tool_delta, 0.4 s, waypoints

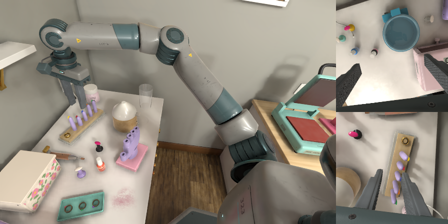R -313 427 475, -6 100 1, -95 -6 29, 38. L -340 324 -227, 0 100 0, 20 0 98, 128. Base. Camera 593, 8 67 74, 99 -12 0

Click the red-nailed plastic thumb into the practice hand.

R494534541497499507500 L500500500 B500500500
